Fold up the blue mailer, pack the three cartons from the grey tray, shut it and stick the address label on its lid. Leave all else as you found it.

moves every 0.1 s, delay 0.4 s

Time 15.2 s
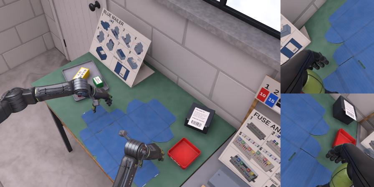C551 R511779379491599489577514562073t515503625i521591625m504591625r488591622l473593608e470754303 L452778453487599494423486438073t515497624i521409625m504409625r488409622l472407608e363733427

L499498500e513518482
L499498500e514516482
L499498500501499500500e516515481
L499498500e517513479
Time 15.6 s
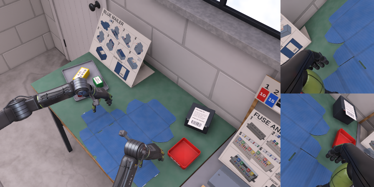C551 R511779379491599489577514562073t515503625i521591625m504591625r488591622l473593608e470755304 L452779453487599494423486438073t515497624i521409625m504409625r488409622l472407608e367743421

L499498500e518511479
L499499500e515507484
Le508503492
hold
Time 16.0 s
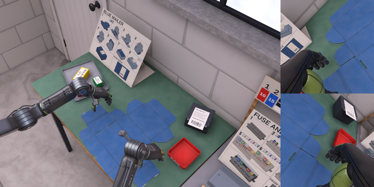C551 R511779379491599489577514562073t515503625i521591625m504591625r488591622l473593608e470755304 L452778453487599494423486438073t515497624i521409625m504409625r488409622l472407608e372750413

hold
R499510498 L498510495e492503502
R498520497500499500500 L498521491500499499500e485507504
R497521497 L497523491e485506505
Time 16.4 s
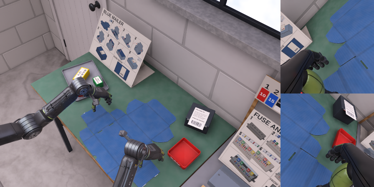C551 R511779379491599489577514562073t515503625i521591625m504591625r488591622l473593608e470755304 L452779453487599494423486438073t515497624i521409625m504409625r488409622l472407608e377754407

R496514498 L498516492e491505502
R492507497 L497508490
R487502495 L495502485
R485499491 L489498482
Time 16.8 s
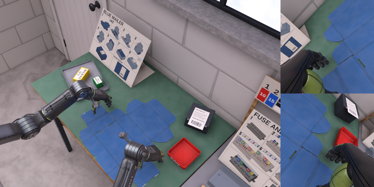C551 R511782379491599488577514562073t515503625i521591625m504591625r488591622l473593608e469756302 L451782452487599494423486438073t515497624i521409625m504409625r488409622l472407608e374756407

R484498487500499500500 L483499481500499500500
R483499484 L480499481
R483499484500498500500 L480499481499498501500
R484499484 L480500480
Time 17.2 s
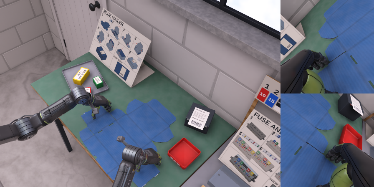C551 R508788378491599488577514563073t515503625i521591625m504591625r488591622l473593608e467760300 L450788448488599494423487437073t515497624i521409625m504409625r488409622l472407608e370759407

R484499485500498500500 L481500480500499500500
R483500485 L481499481500499500500
R483499485499499500500 L480499481500498500500
R483499485499498500500e499504486 L480499481
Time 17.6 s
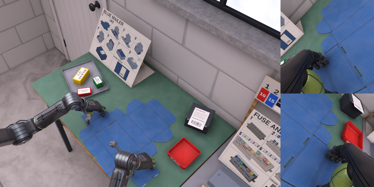C551 R502788372492599489576514564073t515503625i521591625m504591625r488591622l473593608e465764294 L444788440488599494424487436073t515497624i521409625m504409625r488409622l472407608e363765404

R485499486 L482499482
R491499490500499501500 L489499489
hold
L499500499
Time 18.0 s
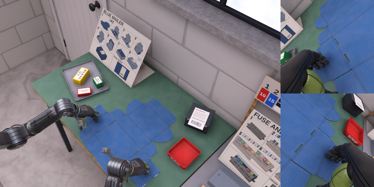C551 R494788365492599488574514565073t515503625i521591625m504591625r488591622l473593608e463767287 L435788431488599494426487434073t515497624i521409625m504409625r488409622l472407608e356770401

hold
R499499500 L499499499500499500500
hold
R498499500
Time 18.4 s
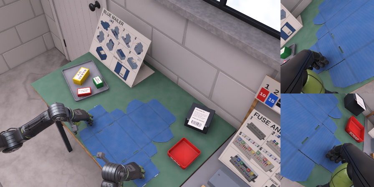C551 R490788361492599488573514567073t515503625i521591625m504591625r488591622l473593608e463768283 L430788426488599494427487433073t515497624i521409625m504409625r488409622l472407608e352772399

R498499500
hold
hold
R507491506 L507491505
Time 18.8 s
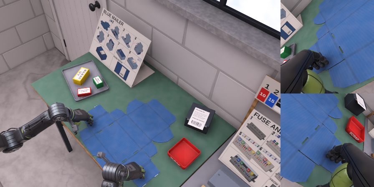C551 R490788361492599488573514567073t515503625i521591625m504591625r488591622l473593608e463768283 L430788426488599494427487433073t515497624i521409625m504409625r488409622l472407608e352773399

R515484512 L516484513
R523486518500501500500 L523486524500502500500
R527494521500502500500 L525492531500503500500
R529497522501503499500 L526495535500503500500
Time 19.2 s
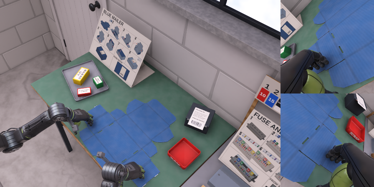C551 R490788361492599488573514567073t515503625i521591625m504591625r488591622l473593608e463768284 L430788426488599494427487433073t515497624i521409625m504409625r488409622l472407608e352773399

R528496521501503499500 L527495535500503500500
R528496520501503499500 L527494535
R526497520501503499500 L525494532501502499500
R516498512 L515496520501502499500
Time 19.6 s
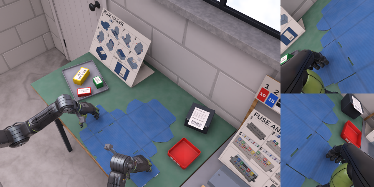C551 R499783369491599487574515566073t515503625i521591625m504591625r488591622l473593608e467763292 L439783436487599493426486434073t515497624i521409625m504409625r488409622l472407608e361766404

R505498503
hold
hold
hold
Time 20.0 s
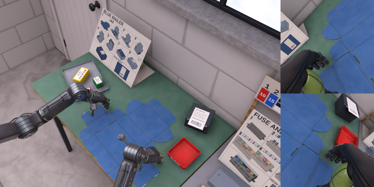C551 R510783377491599488577514563073t515503625i521591625m504591625r488591622l473593608e469756302 L449782449486599493424485437073t515497624i521409625m504409625r488409622l472407608e372755409

hold
R500499500
R500499500
hold
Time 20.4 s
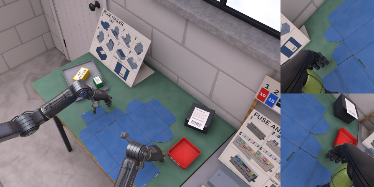C551 R513783379492599489577513562073t515503625i521591625m504591625r488591622l473593608e470755303 L451782452487599494423486438073t515497624i521409625m504409625r488409622l472407608e373754410

hold
R499509500 L499510498
R498519500 L499520498
R496520500 L498521496
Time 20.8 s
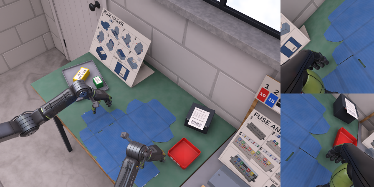C551 R513783379492599489577513562073t515503625i521591625m504591625r488591622l473593608e470755303 L452782453487599494423486438073t515497624i521409625m504409625r488409622l472407608e373754410

R495514499 L498513494
R492507497 L497506490
R487507494499499501500 L495501486
R483506489 L489501482499499501500
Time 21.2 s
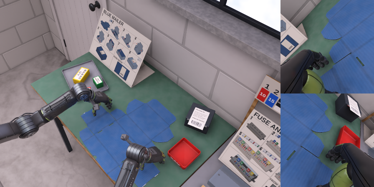C551 R513788380492599489577513562073t515503625i521591625m504591625r488591622l473593608e469757303 L451787452487599494423486438073t515497624i521409625m504409625r488409622l472407608e373756409

R481506484498499502500i501497501 L483501480
R480506480498498502500i501496501 L480501479500499501500
R480506480i501495501m500497501 L479501479500499501500i500503500
R481507480i501493501 L479501478499498501500
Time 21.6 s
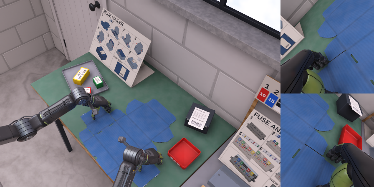C551 R509789379493599491577511563075t515503625i520593625m504593625r488591622l473593608e467759301 L450790447487599494423487438074t515497624i521408625m504409625r488409622l472407608e370759407

R481507480497498503500i500492501m500496501 L479501478
R480507479497498503500i500492501 L479501479499499501500i501503500
R480507479m500495501 L480501479499499501500
R481507480497499503500i500492501 L480501479499499501500i501502501
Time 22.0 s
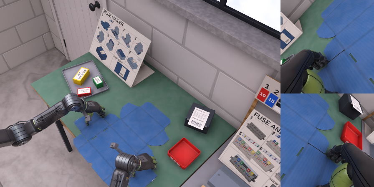C551 R503789373494599491576510564076t515503625i521595625m504593625r488591622l473593608e465764294 L443790440487599495424487436074t515497624i521408625m504409625r488409622l472407608e363765404

R482508481497498503500i500493500m500496500e497504483 L481501480499499501500
R487508486i500493500m500496500 L487501487m500502501
Lm500501500
Li500503500
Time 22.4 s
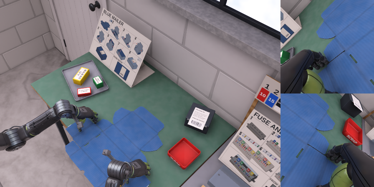C551 R495789365494599491575510565074t515503625i521592626m504591625r488591622l473593608e463768286 L434790430488599494425487435073t515497624i521410625m504408625r488409622l472407608e356771400

Ri499492501 L499501500
R496505496497499502500m500499501 L499498500499499501500t500502500i499500500m500497500r500498500l500498499
R489495496497494502500 L501483502497497501500
R481485496498487501500 L504468506494495499500t500502500i499499500r500498500
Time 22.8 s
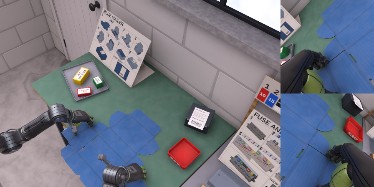C551 R492789361494599491574510567073t515503625i521592625m504589625r488591622l473593608e462769281 L430789426488599494426487434073t515497624i522409626m504410625r488409622l472407608e352773398

R472484498501477499500m500501500 L511469513486489497500i500498500
R464491498502470498500i500504500m500502500 L516480519479483495500
R460497498503468498500i501506499m500502499 L519486522476481494500e526480512
R459498498504468498500 L519488523475480494500e520477516
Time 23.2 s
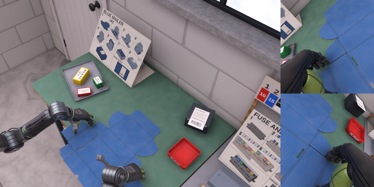C551 R489788361494599489570512571069t515503625i520586626m504588626r488591622l473593608e463769281 L431785427488599490428484432076t515499624i521409626m504407625r488407622l473408608e353772399

R459498498504467498500 L518488524475480494500e516476517
R460498498503467497500m500501500 L518489522475480493500e514477515
R460498498503467497500 L518489522475480493500e515477512
R461498498504468498500 L518490521475480494500e512477513
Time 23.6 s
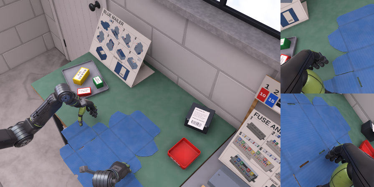C551 R475784360501600492534507594072t515503625i521589626m504590626r488591622l473593608e463769275 L438777433501591459444467424077t515499624i521407626m504407625r488407622l473408608e365765403

R461499498504468498500 L518490521476480494500e511477512
R464501498503469498500 L516492521476479494500
R476509500501478501500 L513497516476479494500
R488518502499488502500 L509506511475480494500
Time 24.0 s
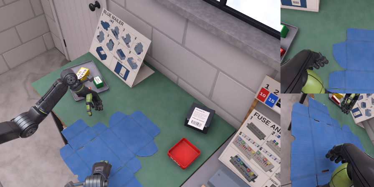C551 R458784360508600500485501599073t515503625i521590625m504591625r488591622l473593608e463768270 L448771442525569432462442428077t515499624i521407626m504407625r488407622l473408608e372755410

R496519501501495499500 L504515506475480494500
R499515500506498495500 L499520501477481494500
R499513498508500492500 L497514499486488496500
R499512498508500492500 L498504499
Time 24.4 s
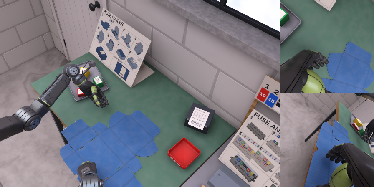C551 R445787360507600506450498586073t515503625i521590625m504591625r488591622l473593608e464768269 L455769449552538424477420444077t515499624i521407626m504407625r488407622l473408608e376747413

R499512499508500492500
R500512499507500492500 L501499498
R500508499504501495500 L507499491
L513499484
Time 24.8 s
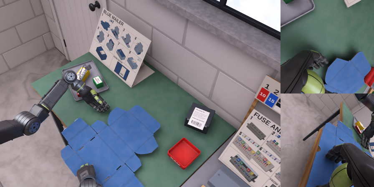C551 R445793360513598513447496585073t515503625i521590625m504591625r488591622l473593608e461769265 L456774451570514430481409463077t515499624i521407626m504407625r488407622l473408608e375752411

Rm500499500 L516499480
R500498500t500494500i500507500m500506500r500506500l499505498 L517499480
R500494500496500504500t500493500i500508500m500509500r500508500l499506497 L517499480
R500488500492500508500m500510500 L516499482
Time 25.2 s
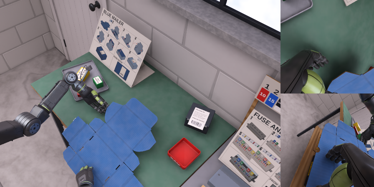C551 R445798360523595522447493584073t515503625i521590625m504591625r488591622l473593608e457771259 L459774448570514430481409462077t515499624i521407626m504407625r488407622l473408608e376752410

R499484500492500509500t500497500m500507500 L510499489
R500482500493500507500l501499501
R506481500496499503500m500499500
R514481503500497499500m500497500l501499501 L498498499
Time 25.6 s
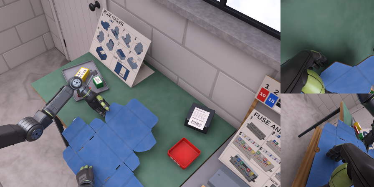C551 R445796360519596518447495585085t515497625i521597625m504597625r488597622l472597606e458771260 L466774440570515430481409462077t515499624i521407626m504407625r488407622l473408608e379754405

R528484507503496495500l500501499
R540487511505495492500
R544490513505494492500
R542491512505494492500e510490507
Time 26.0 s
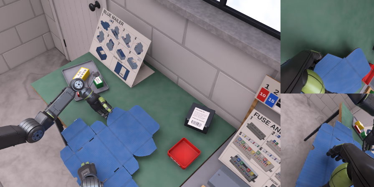C551 R446790360511599511447497585090t515495625i521598625m504602625r488599622l472598606e463768267 L468775439570515430481409462077t515499624i521407626m504407625r488407622l473408608e381755403

R534495510505496492500
R524502507505497493500
R513510503504498495500
R504515500503499496500
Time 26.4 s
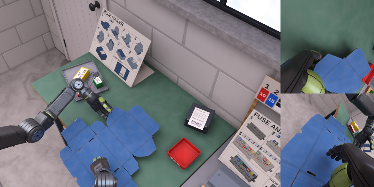C551 R462784365519597517440498580089t515495625i521598625m504599625r488599622l473596607e469763269 L468774438570515430481409462077t515499624i521407626m504407625r488407622l473408608e381755403

R500518499503500496500
R499517499503500496500
R498513499
R499510499
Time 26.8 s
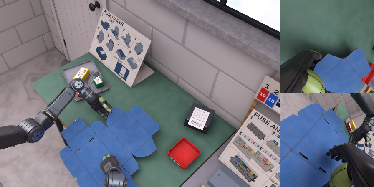C551 R474786369528593525436498577089t515495625i521598625m504599625r488599622l473595607e471761270 L468774438570515430481409462077t515499624i521407626m504407625r488407622l473408608e380755403

R500509499499501500500t502501500
Ri502501501
Rt503501500i503501501 Li500502500
L500499499
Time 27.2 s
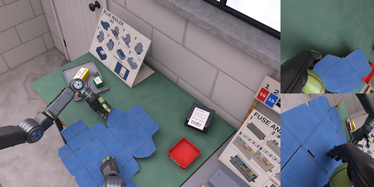C551 R473790369532590530436497577089t513494624i519598625m504599625r488599622l473595607e468763267 L468774438570515430481409462078t515499624i521405625m504406625r488407622l473408608e381755403

Rt504502500i503500500 L501500491500504498500
L501500483500508496500i501503500
Rt505502501i503500500 L499496483500510491500
Ri503500500 L496490488499510486500
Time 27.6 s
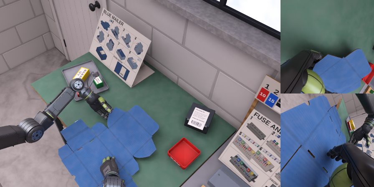C551 R473790369532590530436497577090t513494624i519599626m504599625r488599622l473595607e468764266 L468774438570515430481409462078t515499624i521406625m504406625r488407622l473408608e381755403

R499509499500500498500t505503501i504500500 L495487491499510484500i500503501
R498509499502499497500t505503501 L495487492500510485500
R498509498502500496500i504500500 L494488492502511486500i499503501l499497499
R498510498502500496500t505504501 L494488492504512487500l499497499
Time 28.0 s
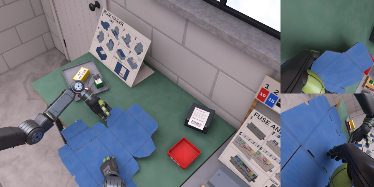C551 R474790369532590530436497577090t513494623i520599625m504599625r488599622l473595607e468763266 L468774433564510424472411464078t515499624i522406625m504406625r488407622l473408608e381756402

R498510498503500496500t505504501 L492488492507512489500l500497499e497496507
R498510498503500495500t505505501 L491487492509512490500m500501500e493498508
R498510498502500495500 L489488491511512491500l501500500e491500508
R499510498502500496500 L489489491513511491500l500501500e490501507
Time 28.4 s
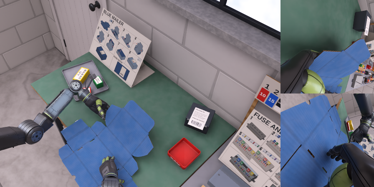C551 R473789369537587534436497577090t514494624i521599625m504599625r488599622l473596607e467764264 L465768429551496414445422471078t515499624i521406625m504406625r488406622l472406608e380756402

R499510498502500496500 L489490491514510492500e488503506
R499510499503500496500t506505502i503499501 L489491490514509492500m500502500e486505506
R498510499503500496500i503498501 L488491489514508492500l500501500e483507505
R499510499502500496500 L487492488515507492500l500502501e481508503
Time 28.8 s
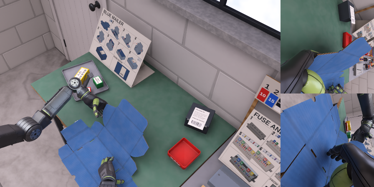C551 R473790369542581539436496577090t514494624i521599625m504599625r488599622l473596607e465765261 L460763426535503406429435471078t515499624i521407626m504406625r488406622l473404607e378755405

R499510499502500496500t506505501 L486493487516506492500e481511500
R499510499502500495500t503505501i501498500m500499500 L485493487515504491500
R499510499503500495500t501511502i500495501m500497500 L484495487515503491500l500499500
R500510499503500496500t501517502i501492501m500495500 L483496486515503490500
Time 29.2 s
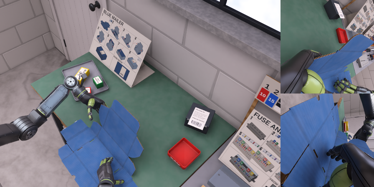C551 R473790369547576544436496576090t514494624i521599626m504599625r488599622l473596607e463767258 L455761422526518405420449469078t515499624i521407626m504407625r488406622l472406607e371757408

R500508499502500496500t503514502 L482497485515502489500i501503500l500498499
R500507499502500495500t505509501i502493501m500499500 L481499483514501489500m500499500
R499508498502501495500t505502500i502495501m500501500 L479501481514500488500
R500508498502501496500t505498500i503496501m500502500 L478503481514500488500i500502500
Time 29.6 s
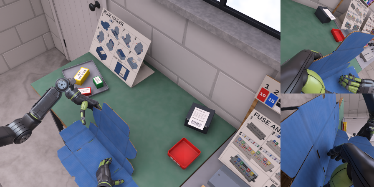C551 R473790369553569549435495576086t511497625i518599625m504597625r488599622l473596606e460768255 L448759417524539411412470463077t515499624i521407626m504407625r488406622l472406608e363763407

R500507498502501496500t505496500i503497501m500502500 L478505480513499488500i500502500
R500507498502501495500t505495500i503498501 L478507480513498488500
R500507498503501495500t505494500 L477511480513498487500
R500507499502501496500i503499501m500501500 L478514480513497487500
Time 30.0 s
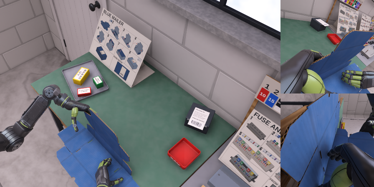C551 R473790369556563553434495575077t510505626i518599625m504595625r488599622l473596606e458769253 L442759411530552420409491460077t515499624i521407625m504407625r488406622l473408608e353771401

Rt505495499 L479516480512496487500
R501506499499500499500i503499500m500501500 L482515483510497489500e473510458
L498502498501500499500
R501505500497501501500 L516487514490504510500
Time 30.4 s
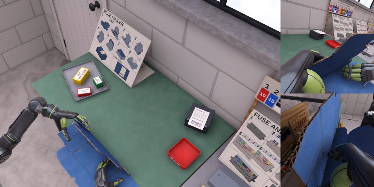C551 R472791368561555557434494575080t510502625i518598625m504597625r488599622l473596606e455770250 L431764402545561434411520458078t515499624i522407625m504406625r488406622l473408608e339779389

R502504501493501506500t504497500 L526482524485505515500i499501501m500501500
R503504501489501511500 L528483526484504516500
R503504501486501513500t504497500i503499501 L527487525484503516500
R503504501486501514500e516495520 L526490524484503515500
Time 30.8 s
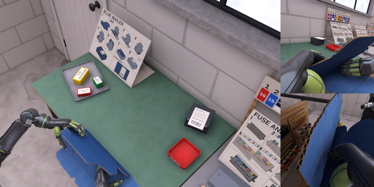C551 R472791368562553558434495575083t511500624i518599625m504598625r488599622l473597606e454770249 L428767399551562440414530458078t515499624i521408625m504406625r488406622l473408608e330783376

R503504501486501514500e515495521 L525494522484501514500
R503505501486500514500e514495522 L524497522485499513500
R503505501485500514500 L522504528494496510500i500500499
R503506501485501514500 L519511535505493506500
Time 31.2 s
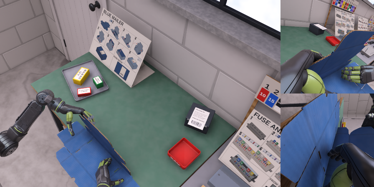C551 R473790369553569550435495576084t510499624i517599625m504598625r488599622l473597606e459768254 L439760409533555423408499460077t515499624i521408626m504407625r488406622l473408608e346775397

R503507500486501514500 L510516540508490503500i501499499
R502507500486500514500 L500517541507488501500
R502508500486500514500 L490516541506488500500
R502508500486500514500 L481513536507490499500t500499500i500501500m500501500r500501500l499498499
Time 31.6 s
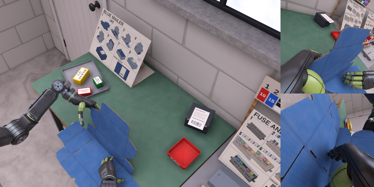C551 R473790369538585536436496576085t510498624i518599625m504598625r488599622l473597606e466765262 L448760420526548416411478460077t515499624i520408626m504407625r488406622l473408608e359765406

R502509499486500514500 L473509513509494499500
R501509499487500513500 L468505488511499500500
R500509497491500509500 L465503474511501501500
L465502472511501501500e464517483
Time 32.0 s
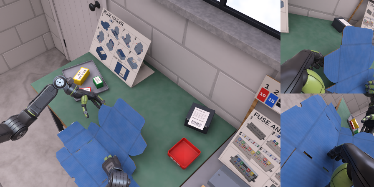C551 R474790370523595522436498577085t510498624i518599625m504598625r488599622l473597606e470762272 L448767435536555425418480446078t515499624i521407625m504407625r488406622l473408608e358762410

L465502473511502501500e465515482
L468502475510502501500
L480502484506501500500
L494500494502501500500
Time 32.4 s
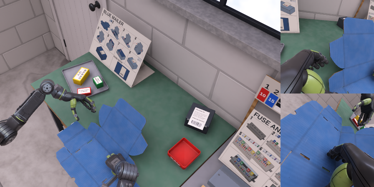C551 R474790370506600506437499577086t510498624i519599626m504598625r488599622l473597606e473759280 L433771434539567437421490440076t515499624i521408625m504407625r488407622l473410609e344768407

hold
hold
L500499499
hold
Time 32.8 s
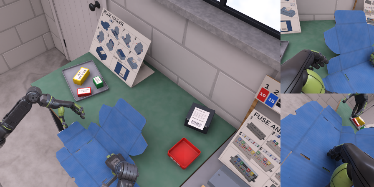C551 R474790370506600506437499578086t510497624i519599625m503598625r488599622l473597606e473759280 L422772426539574445420497440076t515499624i521408625m504408625r488407622l473410609e331773400

hold
L500499498
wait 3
Le494496504
Le483488513
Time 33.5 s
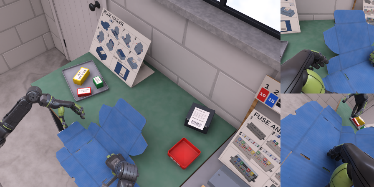C551 R474790370506600506437499578088t512495624i520599625m503598625r488599622l473597606e473759280 L422772426538574445420496440076t515499624i521408625m504408625r488407622l473410609e331773400

L500499498e476482519
Le476479520
Le478477519
L501499498e480475519
L501499498499500500500e482474518
